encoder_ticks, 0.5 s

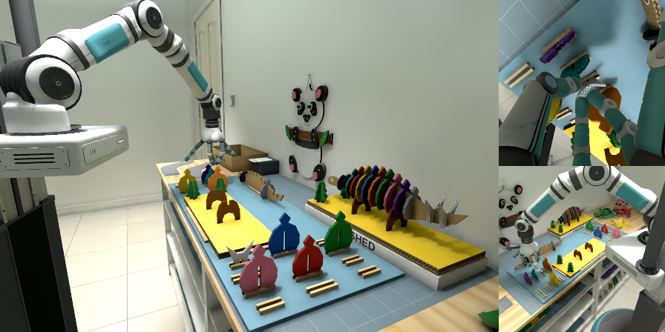R joints -55 49 82 0 48 128, 423 511 125, 1 0 -100, 29 -96 0, 14, tips 0 -15 146, 111 -36 131, 9 12 146, -8 12 146, -112 -36 130. Torso joints 750. Base. Camera 435 -670 371, 12 97 -22, 99 -13 -1
1427,2611,2981,2045,2594,3502,14,0,-15,146,111,-36,131,9,12,146,-8,12,146,-112,-36,130,750,0,0,2048

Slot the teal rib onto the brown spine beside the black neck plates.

1416,2610,2996,2048,2582,3511,14,0,-15,146,113,-37,130,9,12,146,-9,11,146,-112,-36,129,750,0,0,2048
